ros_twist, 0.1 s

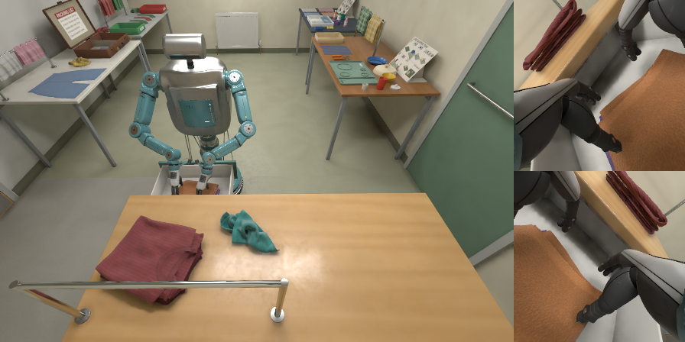R 520 -105 710, 0 -1 -100, 100 -3 0, 88, tips 15 -5 125, 21 98 126, 4 98 125. L 546 44 709, 0 0 -100, -95 30 0, 88, tips 15 5 125, 22 -98 126, 4 -98 126. Base. Camera 1415 349 1793, -70 1 -72, 2 100 -1

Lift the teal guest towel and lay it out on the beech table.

right_twist: {linear: {x: -0.005, y: 0.003, z: 0.021}, angular: {x: -0.04, y: -0.18, z: 0.00}}
right_gripper: {position: 0.088}
right_thumb: {thumb_x: 0.000, thumb_y: 0.000, thumb_z: 0.000}
right_index: {index_x: 0.000, index_y: 0.000, index_z: 0.000}
right_middle: {middle_x: 0.000, middle_y: 0.000, middle_z: 0.000}
left_twist: {linear: {x: -0.004, y: -0.002, z: 0.015}, angular: {x: -0.06, y: -0.20, z: -0.01}}
left_gripper: {position: 0.088}
left_thumb: {thumb_x: 0.000, thumb_y: 0.000, thumb_z: 0.000}
left_index: {index_x: 0.000, index_y: 0.000, index_z: 0.000}
left_middle: {middle_x: 0.000, middle_y: 0.000, middle_z: 0.000}
cmd_vel: {linear: {x: 0.000, y: 0.000}, angular: {z: 0.00}}
